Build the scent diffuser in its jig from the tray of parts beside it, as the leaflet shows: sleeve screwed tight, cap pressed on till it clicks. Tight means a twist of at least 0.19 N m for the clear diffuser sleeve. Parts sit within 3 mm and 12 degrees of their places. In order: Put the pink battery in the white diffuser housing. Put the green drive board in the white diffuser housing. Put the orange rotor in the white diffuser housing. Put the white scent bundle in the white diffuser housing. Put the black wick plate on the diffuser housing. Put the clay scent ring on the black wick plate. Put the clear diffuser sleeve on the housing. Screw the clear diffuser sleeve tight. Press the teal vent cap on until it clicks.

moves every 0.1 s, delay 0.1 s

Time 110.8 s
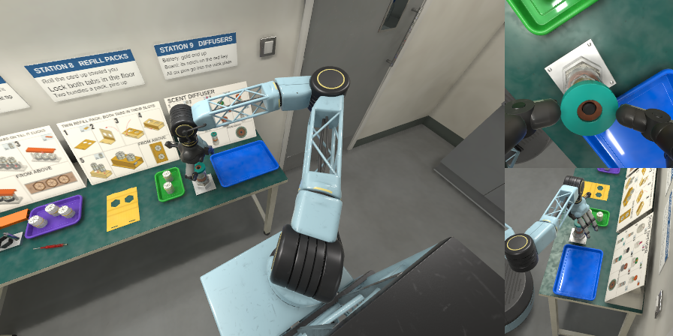C552 R441676390495599512520489597056t500459664i530594676m500539666r470595676e558593398

Ri500513494m500501502r500512494
Ri500517491r500517491
Rt500500499i500517490m500500499r500517490
R501499500i500516489m500500499r500516489
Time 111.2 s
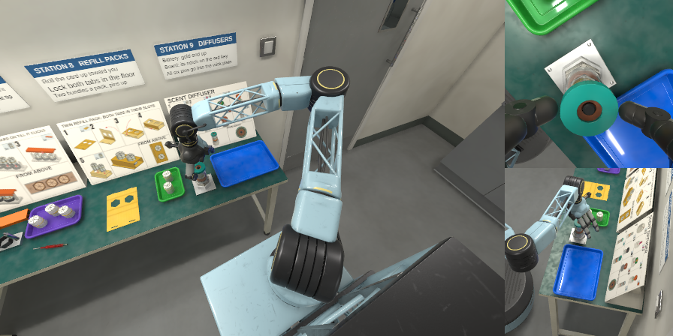C552 R441676390495599512520489597061t500457668i530604672m500541670r470605671e558593398

R501492500i500514490r500513490e502499499
R501484500500501501500i500511492r500510492e504495497
R505477502501503502500e512490494
R510475503502505504500i500502498e521491492
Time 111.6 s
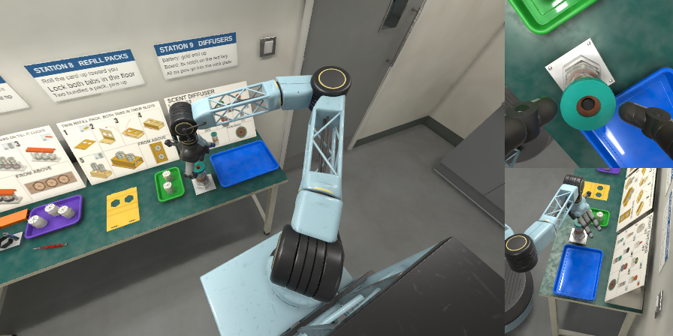C552 R441672390494599512521489597060t500457667i530623658m500540669r470622659e560591396

R517478505502508507500i500502498r500502499e532493488
R522483507502510509500e542500486
R526487508502512510500i500503497e548504483
R527490508501512511500
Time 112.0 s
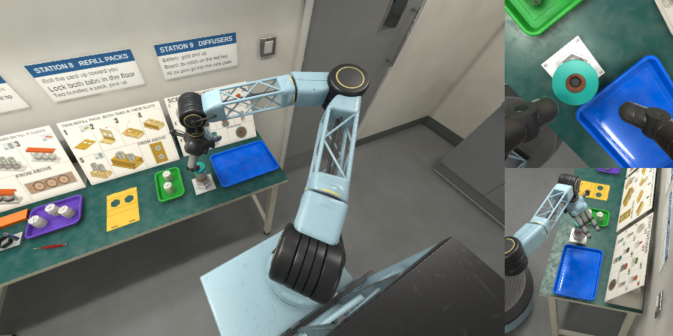C552 R448664392486598517534489594060t500457667i530622659m500540669r470625657e576590391

R528491509501512512500
R528490509501512512500
R526491508501512512500
R523493507500510510500
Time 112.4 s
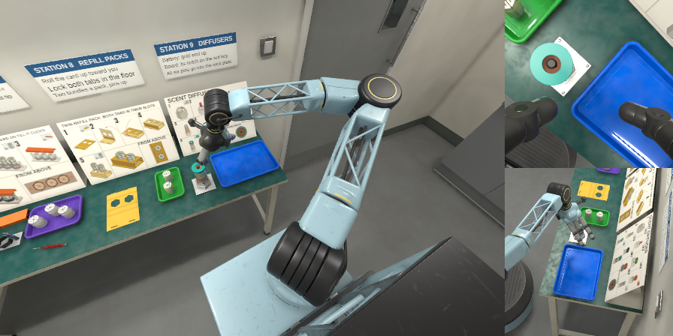C552 R459659396474594522551494586060t500457667i530622659m500540669r470624658e596594381

R517495505500508508500e530514483
R511496504500505505500e520511489
R506498502500503503500
hold
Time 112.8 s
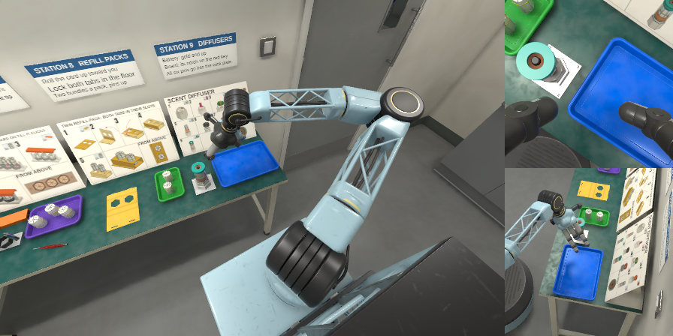C552 R465657397467591525559500581060t500457667i530622659m500541669r470624658e604598376

R500500500500500500500
hold
hold
hold
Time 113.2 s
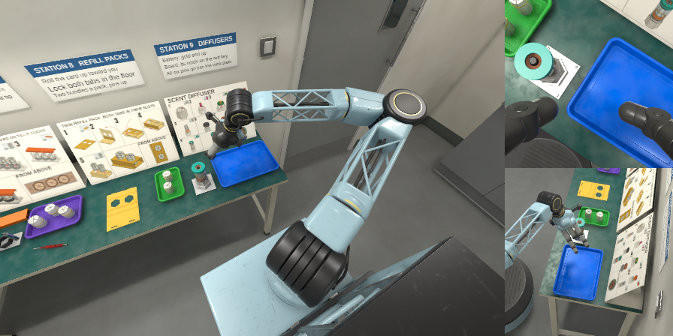C552 R466657398466591525560500580060t500457667i530622659m500541669r470624658e605599375

hold
hold
hold
hold
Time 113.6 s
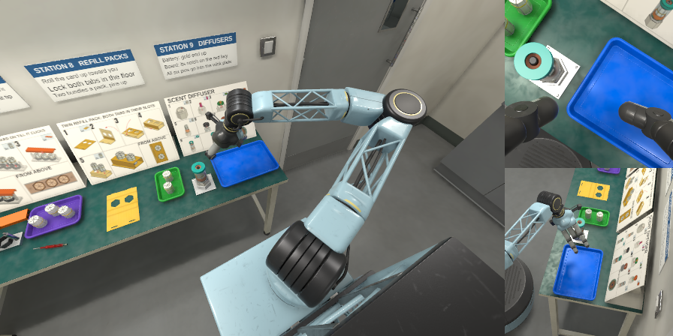C552 R466657398466591525560500580060t500457667i530622659m500541669r470624658e605599375

hold
hold
hold
hold
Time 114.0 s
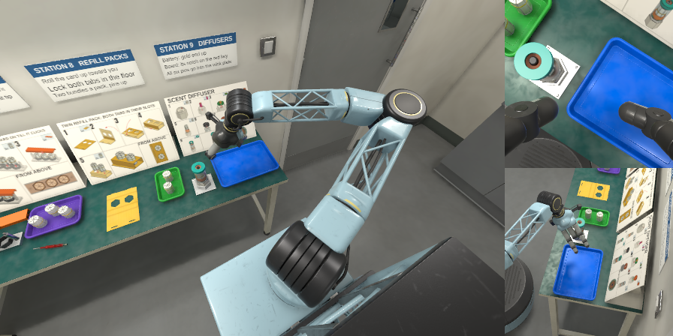C552 R466657398466591525560500580060t500457667i530622659m500541669r470624658e605599375

done
